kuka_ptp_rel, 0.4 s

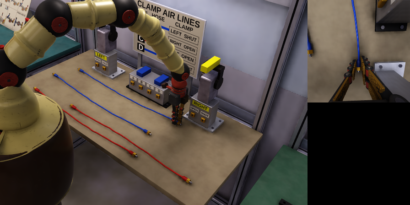R joints 21 50 32 62 2 33 66, 676 -248 880, 5 0 -100, 100 1 5, 15. Torso joints 409. Base. Camera -374 -882 1901, 64 47 -60, 63 -78 5

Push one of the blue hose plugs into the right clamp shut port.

PTP_REL {A1 1.08, A2 -3.16, A3 0.85, A4 2.59, A5 1.41, A6 -0.09, A7 -4.53}
GRIP(0.1)
